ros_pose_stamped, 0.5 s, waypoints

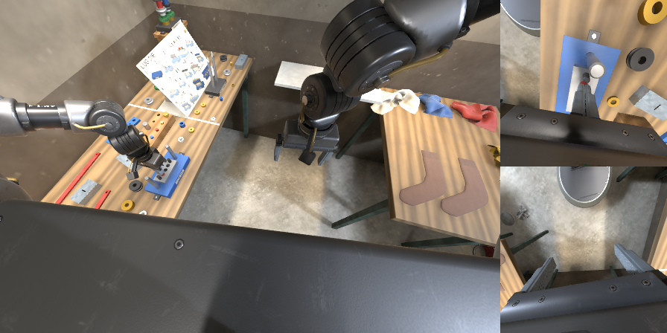R 375 -96 298, 0 0 -100, 0 100 0, 110. L 388 411 78, 0 0 -100, 16 99 0, 0. Base. Camera 115 8 700, 48 6 -88, 12 -99 0
right_pose: {position: {x: 0.3751, y: -0.0958, z: 0.2980}, orientation: {x: 0.000, y: -1.000, z: 0.000, w: 0.000}}
right_gripper: {position: 0.1100}
left_pose: {position: {x: 0.3880, y: 0.4114, z: 0.0781}, orientation: {x: 0.080, y: 0.997, z: 0.000, w: 0.001}}
left_gripper: {position: 0.0000}
base: {forward: 0.0000, left: 0.0000, turn_left: 0.000}

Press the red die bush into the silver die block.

right_pose: {position: {x: 0.3749, y: -0.0956, z: 0.2981}, orientation: {x: 0.000, y: -1.000, z: 0.000, w: 0.000}}
left_pose: {position: {x: 0.3880, y: 0.4114, z: 0.0701}, orientation: {x: 0.079, y: 0.997, z: 0.001, w: 0.001}}
